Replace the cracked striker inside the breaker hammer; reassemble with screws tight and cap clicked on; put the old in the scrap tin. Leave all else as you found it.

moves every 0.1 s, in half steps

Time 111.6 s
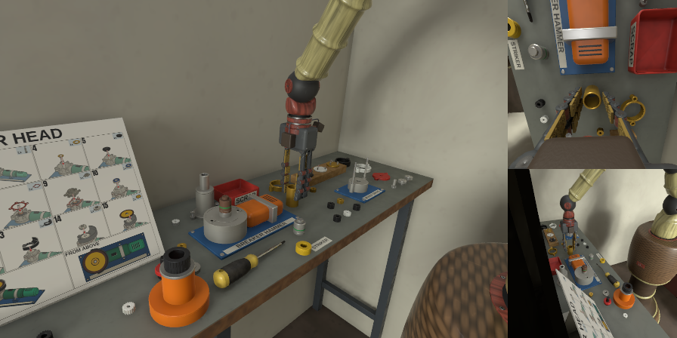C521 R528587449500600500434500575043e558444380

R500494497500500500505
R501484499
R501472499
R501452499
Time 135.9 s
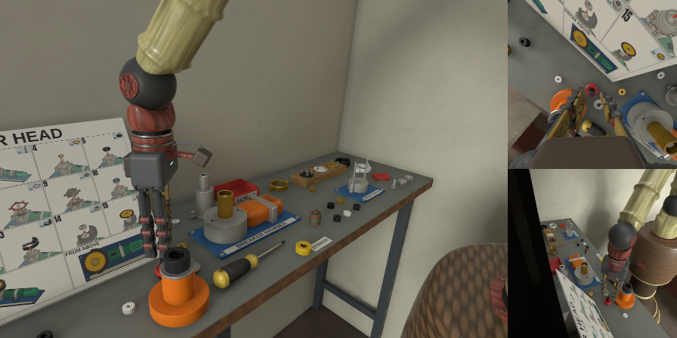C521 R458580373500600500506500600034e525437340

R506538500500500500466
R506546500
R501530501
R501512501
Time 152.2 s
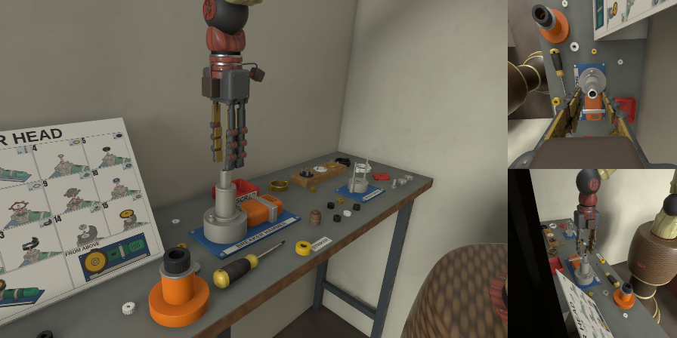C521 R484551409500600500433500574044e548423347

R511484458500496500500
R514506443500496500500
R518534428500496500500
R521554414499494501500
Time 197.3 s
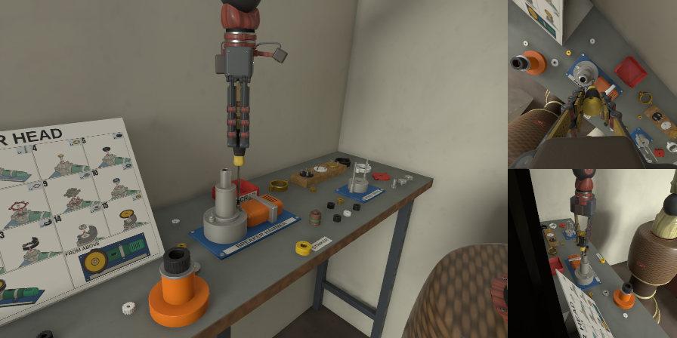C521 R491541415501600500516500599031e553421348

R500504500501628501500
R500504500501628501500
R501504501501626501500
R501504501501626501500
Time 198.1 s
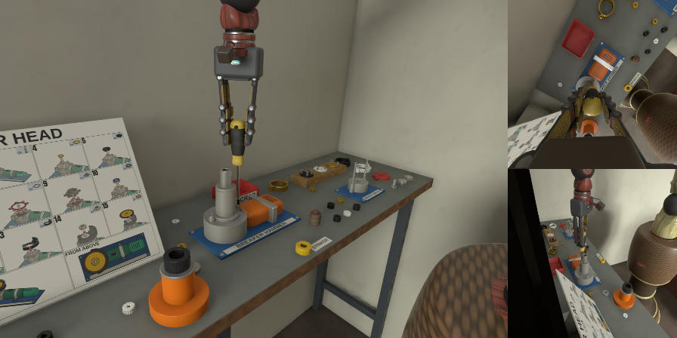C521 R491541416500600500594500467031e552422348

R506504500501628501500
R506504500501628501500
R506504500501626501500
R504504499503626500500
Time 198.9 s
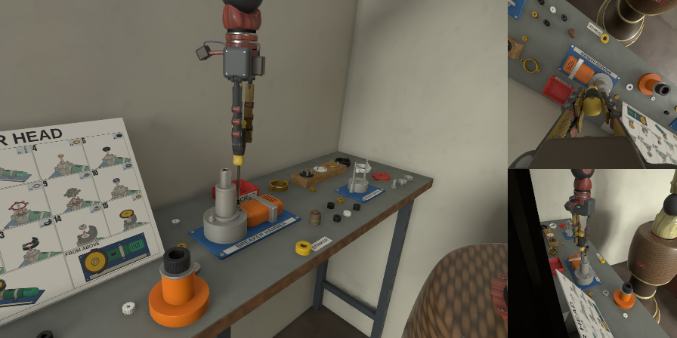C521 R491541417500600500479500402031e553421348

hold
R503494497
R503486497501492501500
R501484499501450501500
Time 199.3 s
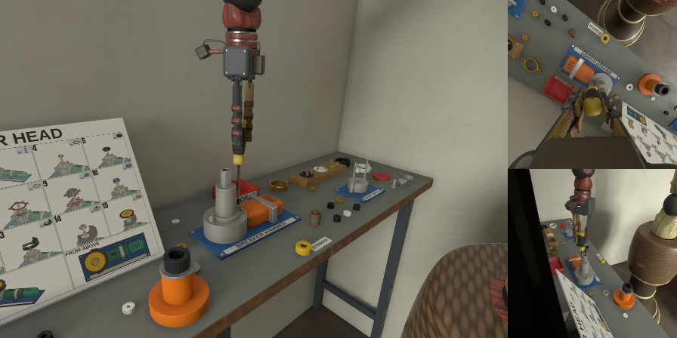C521 R491541417500600500480500402031e553421348

R501486499500404500500
R501494499500378500500
R499496499500374500500
R500498497500372500500
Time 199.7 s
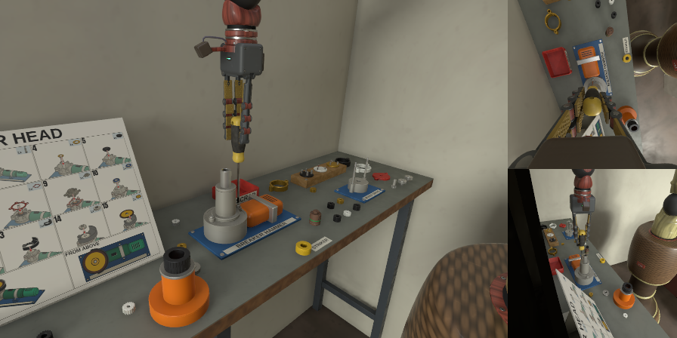C521 R491540417500600500561500420031e554421348

R500496497500372500500
R501496496500372500500
R501496496501372501500
R501496496501372501500
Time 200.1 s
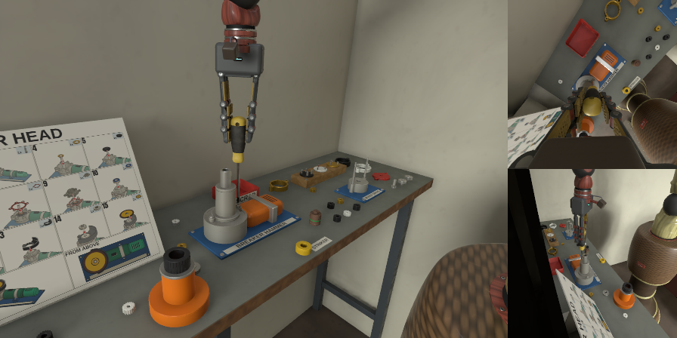C521 R491540416499600500600501497031e554421347

R501496496500372500500
R503496497500372500500
R503498497500372500500
R503498497500372500500
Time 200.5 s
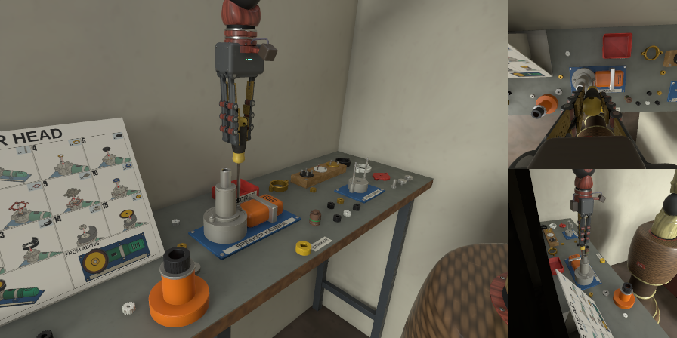C521 R491540416500600500566500575031e554421347

R504496496500372500500
R504496499501370501500
R504496499501370501500
R504496499501372501500
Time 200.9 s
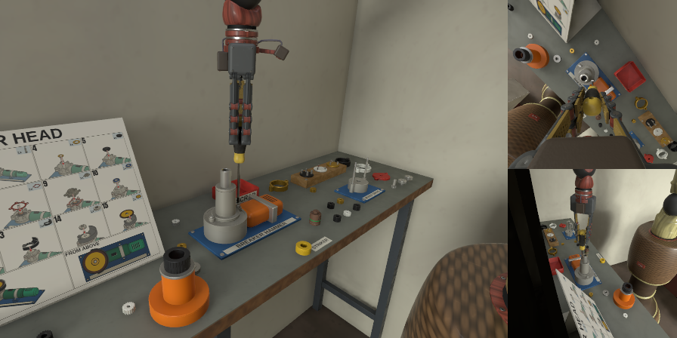C521 R491540416500600500482500598031e554420347

R504496499500372500500
R504496499500372500500
R503496500500372500500
R503496500501372501500
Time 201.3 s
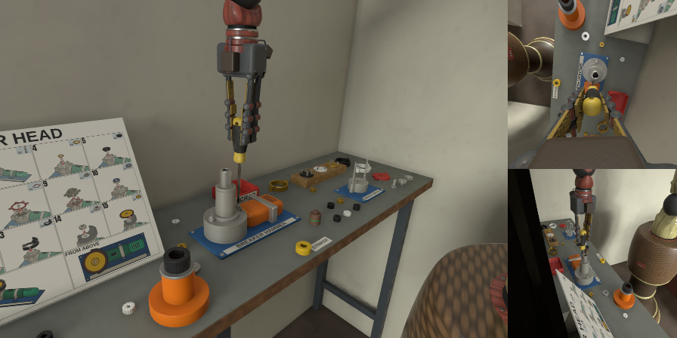C521 R492540416500600500413500549031e554420347

R504498501501380501500
R503506500501420501500
R501514499500474500500
R500512497500544500500
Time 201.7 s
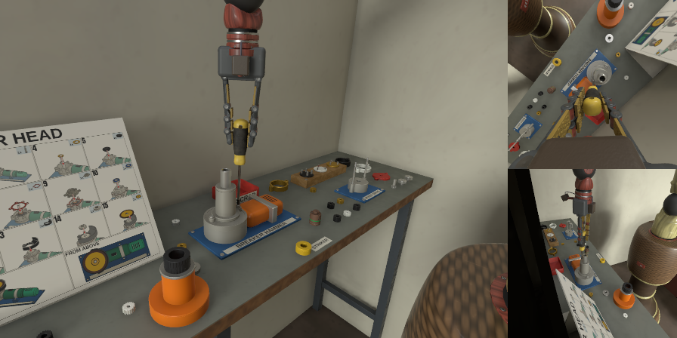C521 R492541416500600500400500506031e554421347

R501504496500596500500
R501504496500622500500
R500504497500628500500
R500504497500630500500
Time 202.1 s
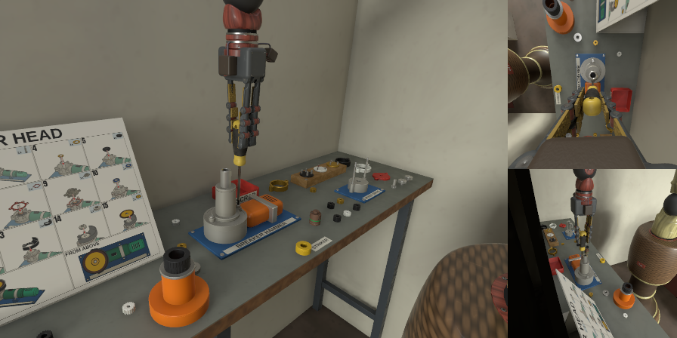C521 R492541416500600500438500578031e553421347

R500504497500632500500
R500504497500630500500
R500504500499630501500
R500504500499630501500
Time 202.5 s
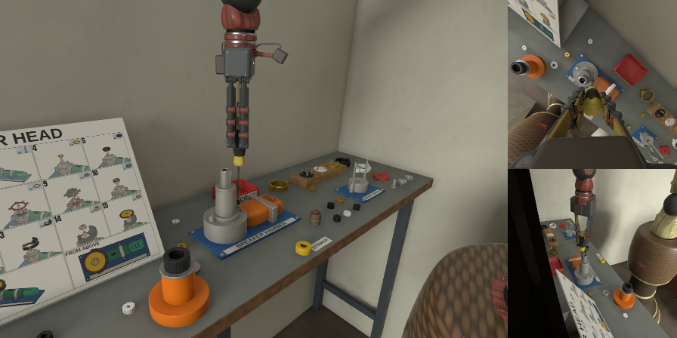C521 R491541416500600500522500598031e553421348

R500504500501630501500
R500504500501630501500
R501504499501630501500
R501504501501632501500
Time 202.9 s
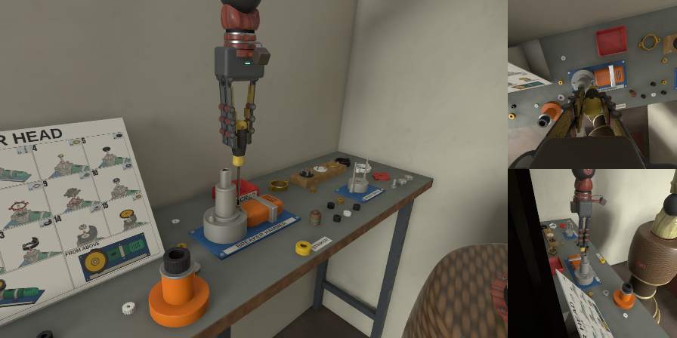C521 R491541416500600500589500545031e553421348

R501504501501630501500
R501504501500630500500
R503504500501630501500
R504504499501632501500
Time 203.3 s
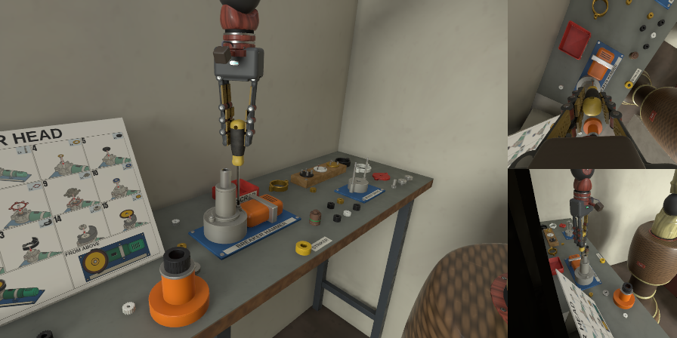C521 R491541416500600500591499459031e552422349

R504502499501630501500
R504504499501630501500
R504504499501630501500
R504504499501632501500
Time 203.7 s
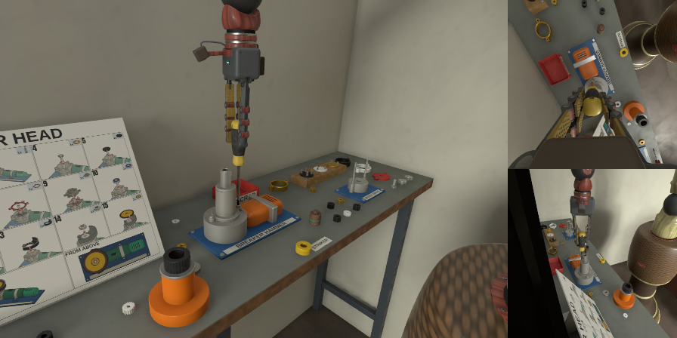C521 R491541417500600500536500407031e553421348

R504504499501622501500
R503504500500580500500
R503502500501536501500
hold
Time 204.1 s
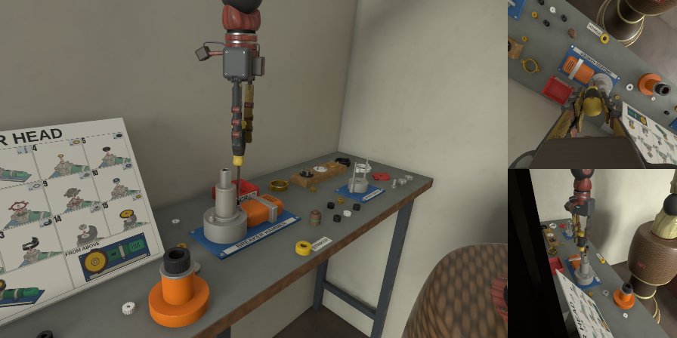C521 R491542417500600499479499402031e553422349

hold
R503494497
R503486497501492501500
R501484499500450500500
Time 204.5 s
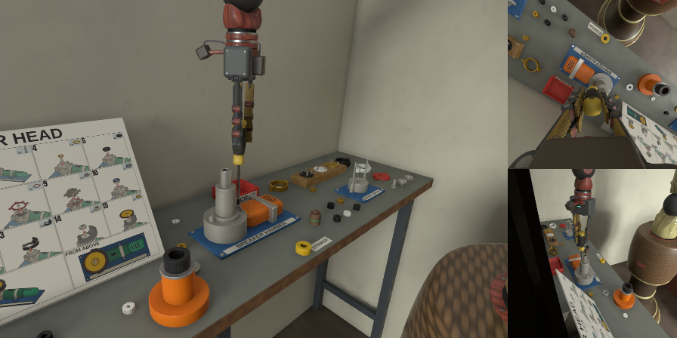C521 R491540417499600500483500401031e554421348

R501486499500406500500
R501494499500378500500
R500496497500372500500
R500498497500372500500
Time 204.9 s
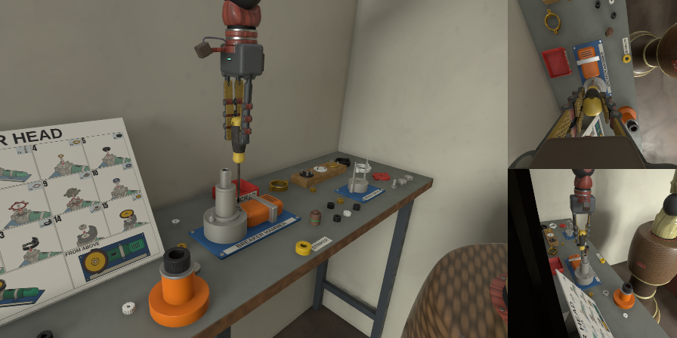C521 R491540416500600500561500421031e554421348

R500496497500372500500
R500496497501372501500
R500496497501372501500
R501496496500372500500
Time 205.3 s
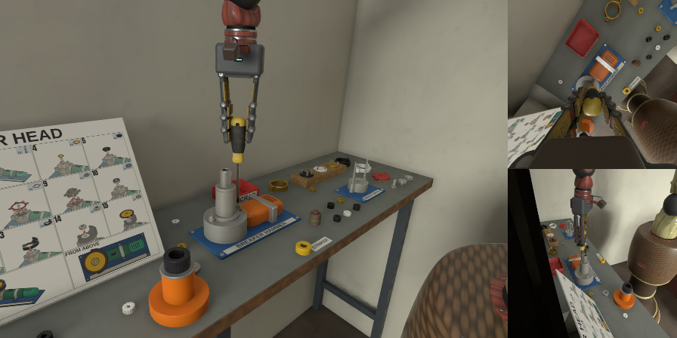C521 R491540416499600500600501497031e554421347

R501496496500372500500
R503496497500372500500
R503498497500372500500
R503496497500372500500
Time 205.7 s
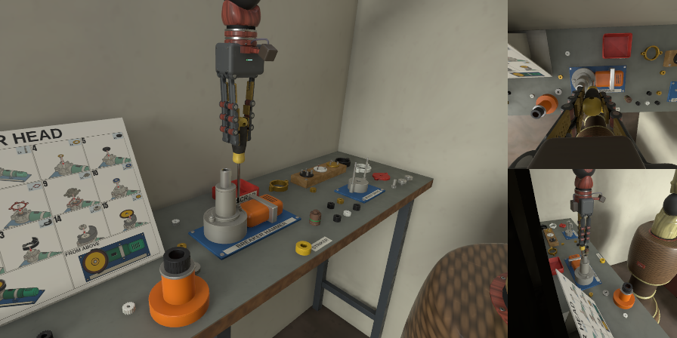C521 R491540416500600500566500575031e554421347

R503496497500372500500
R504496499501372501500
R504498499501370501500
R504496499501370501500
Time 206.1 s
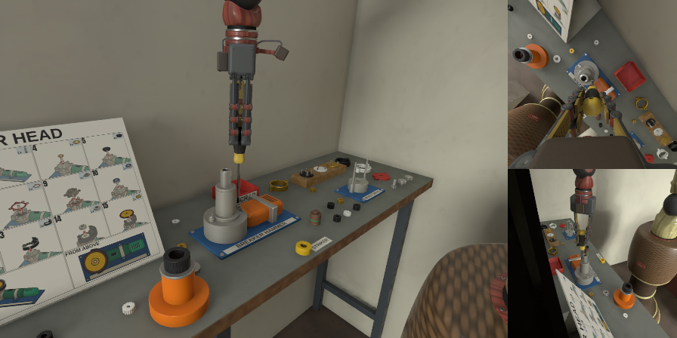C521 R491540416500600500482500598031e554420347

R504496499501372499500
R504496499501372499500
R503496500500372500500
R503496500499372501500
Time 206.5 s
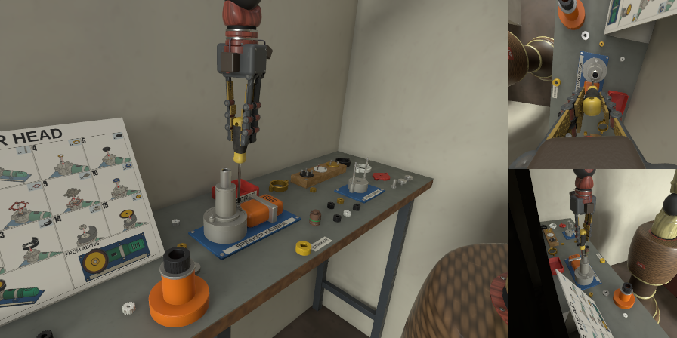C521 R492540416500600500418500558031e554420347

R503498500500380500500
R503506500501420501500
R501514499501474501500
R503512497500544500500
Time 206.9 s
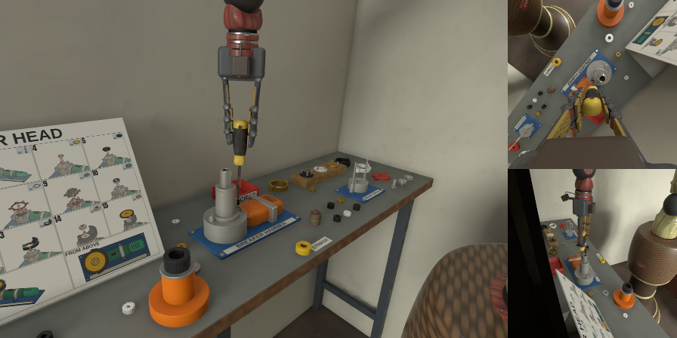C521 R492541416500600500400500506031e554421347

R501504496500596500500
R500504497500624500500
R500502497500628500500
R500502497499630501500
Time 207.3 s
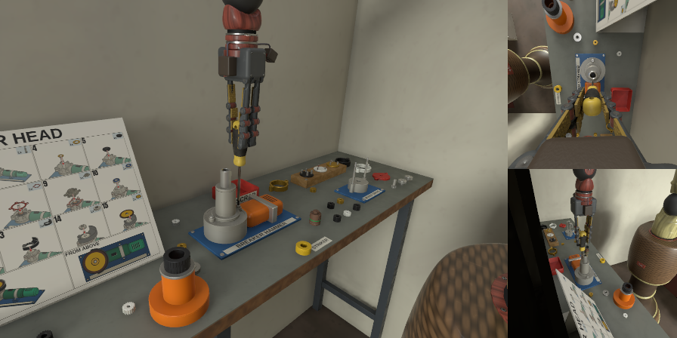C521 R492542416500600500438500579031e553421348

R500502497499630501500
R499502499499630501500
R499502499500630500500
R499502499500630500500
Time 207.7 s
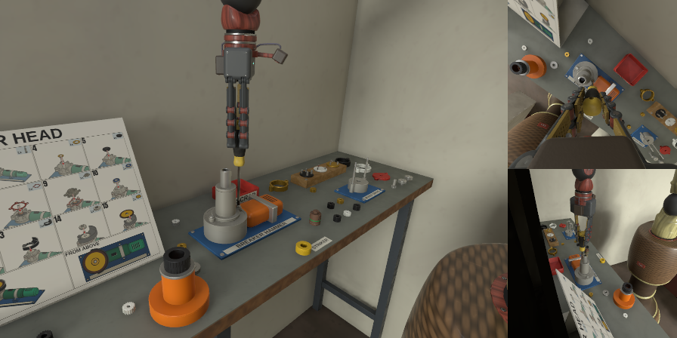C521 R491542416501600500522500598031e553421348

R500502500501630501500
R501502499501630501500
R503502500501630501500
R501502501501630501500
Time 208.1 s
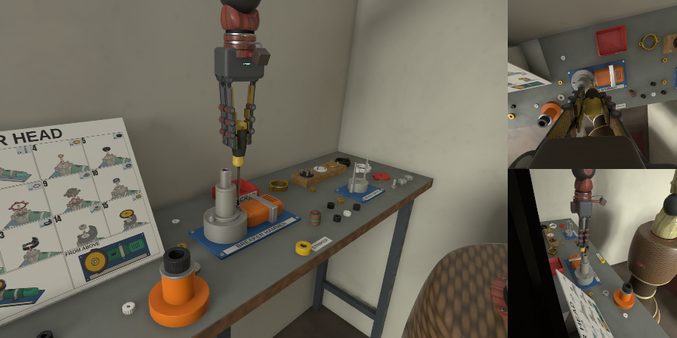C521 R491542416500600500589500545031e553421348

R501502501501630501500
R501502501501630501500
R503502500501632501500
R503502500501632501500
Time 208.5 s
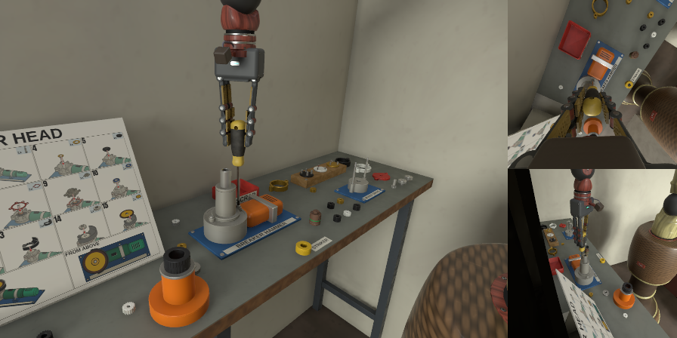C521 R491542416500600499591500458031e552422349

R503502500501630501500
R504502499501630501500
R506502500501630501500
R504502499501630501500
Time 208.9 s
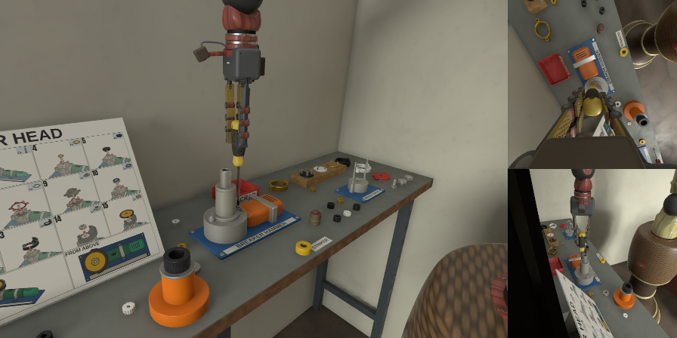C521 R491542416499600500525500403031e553421348

R504502499500622500500
R503502500501580499500
R503502500500536500500
hold
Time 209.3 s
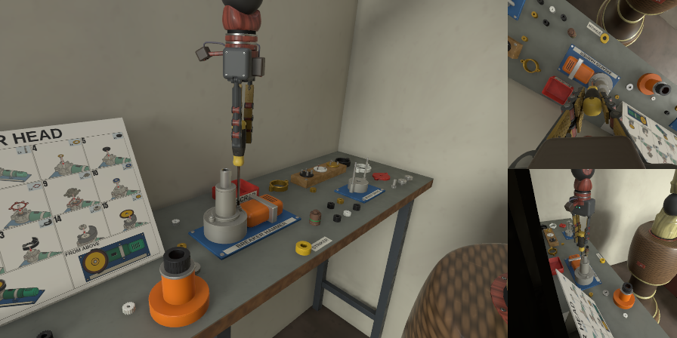C521 R491542417500600499479499402031e553421348

hold
hold
R503492497
R503484497503492500500
R501484499503450500500
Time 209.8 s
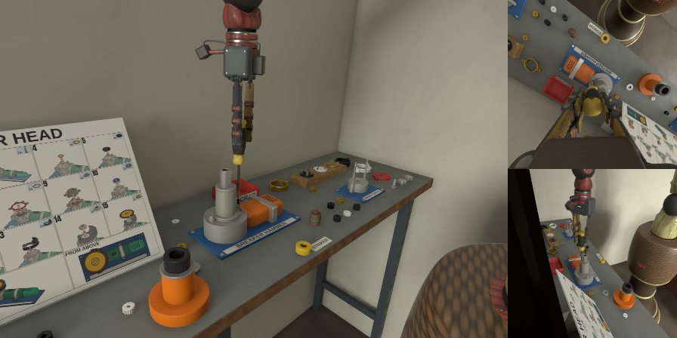C521 R491540417500600501483501401031e554421348

R501488499500404500500
R500496497500378500500
R499496499500374500500
R500498497500372500500
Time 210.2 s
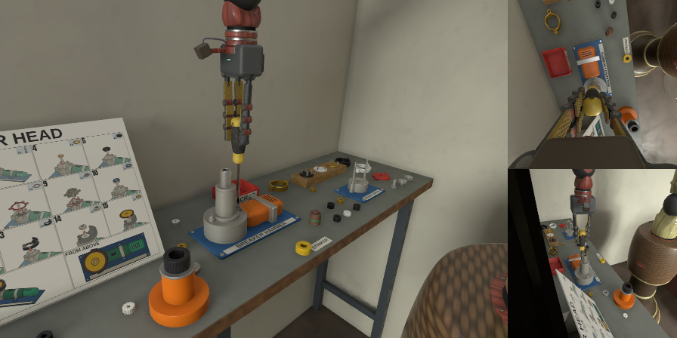C521 R491540416500600500561501420031e554421347

R500496497500372500500
R501496496500372500500
R501496496500372500500
R503496497500372500500
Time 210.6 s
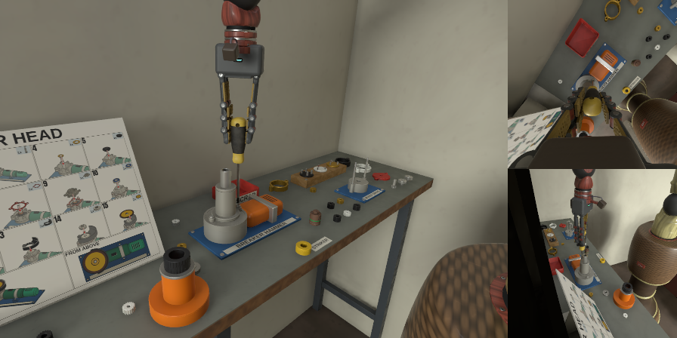C521 R491540416500600500599500486031e554421347

R503496497500372500500
R503496497500372500500
R503496497500372500500
R503496497500372500500
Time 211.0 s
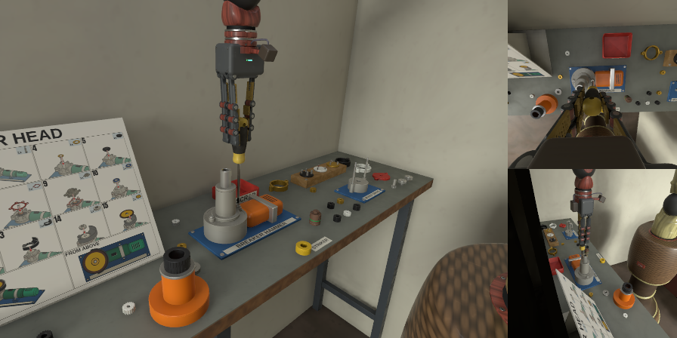C521 R491540416500600500566500575031e554421347

R503496497501372501500
R503496497501370501500
R504496499500370500500
R504496499500372500500
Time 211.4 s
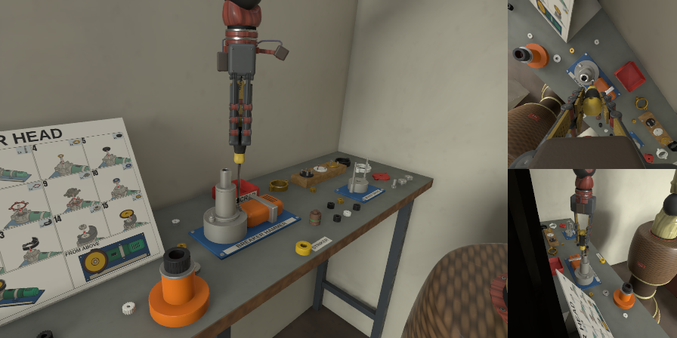C521 R491540416500600500493500600031e554420347

R503498500500372500500
R503498500501372501500
R503496500501372501500
R503496500501372501500
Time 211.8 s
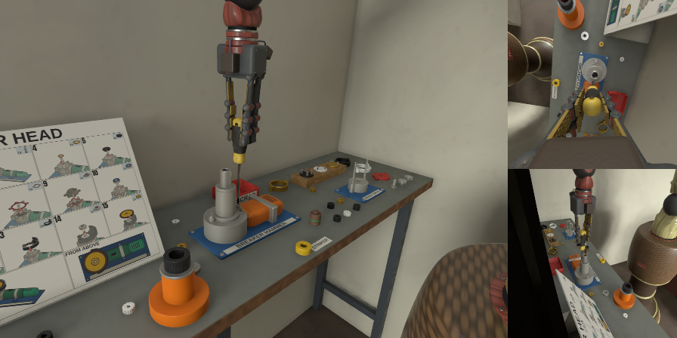C521 R492540416500600500413500549031e554420347

R503498500500380500500
R503506500500420500500
R501514499500474500500
R503512497500544500500
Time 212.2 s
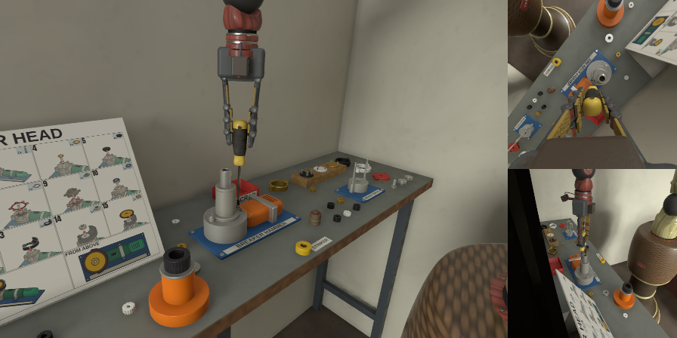C521 R492542416500600500400500506031e553421348

R501504496500596500500
R501502496500622500500
R500502497500628500500
R500502497500630500500
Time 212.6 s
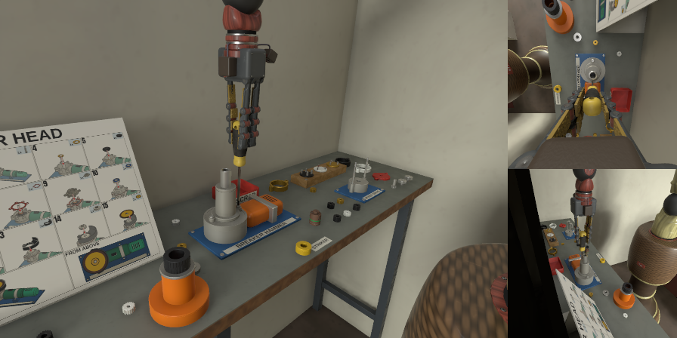C521 R492542416500600500438500578031e553421348

R500502497500630500500
R500502497499630501500
R501502499499632501500
R500502500499632501500
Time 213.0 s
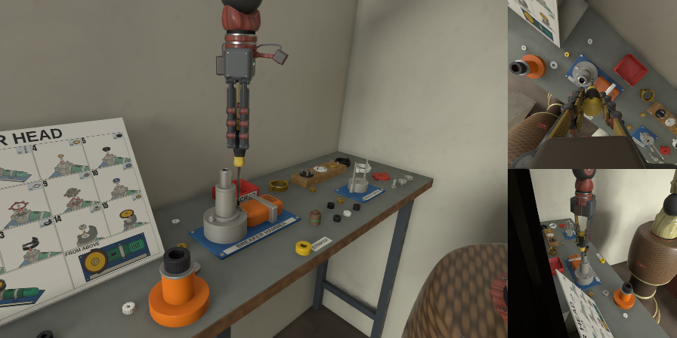C521 R491542416500600500522500597031e553421348

R500502500500630500500
R500502500501630501500
R501502499501630501500
R501502499501630501500
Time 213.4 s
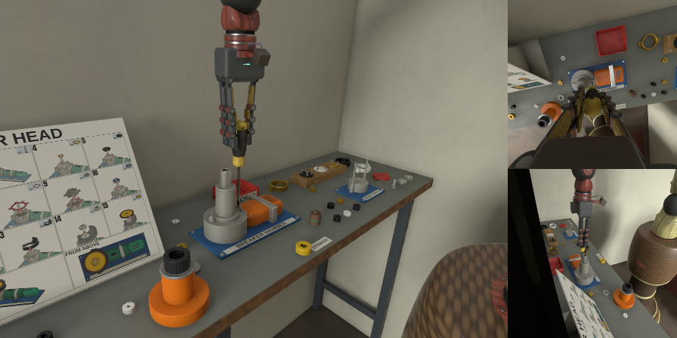C521 R491542416500600500590500545031e553421348

R500502500501630501500
R501502501501630501500
R503502500501632501500
R503502500501632501500
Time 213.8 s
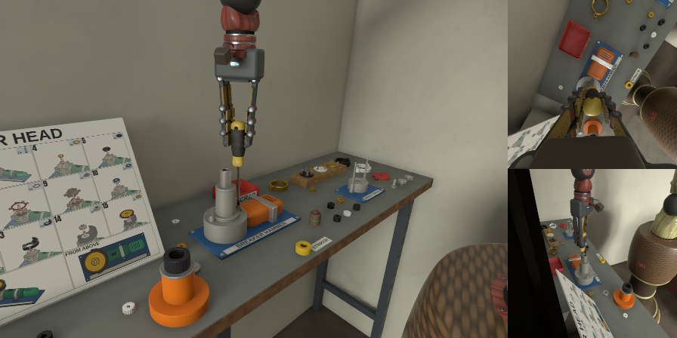C521 R491542416500600500591500458031e552422348

R503502500501630501500
R503502500501630501500
R503502500501630501500
R504502499501630501500
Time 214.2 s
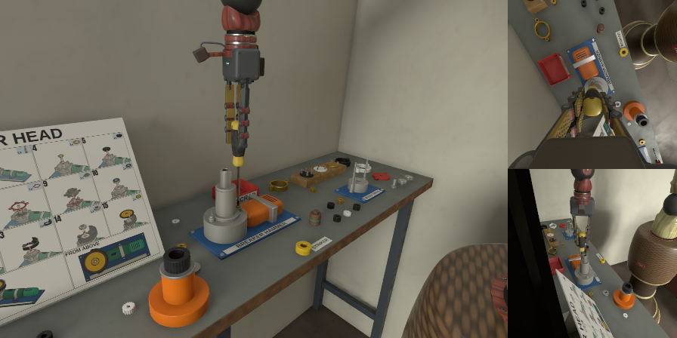C521 R491542416500600499525499403031e553422349

R504502499501622501500
R504502499501582501500
hold
R501502499501508499500
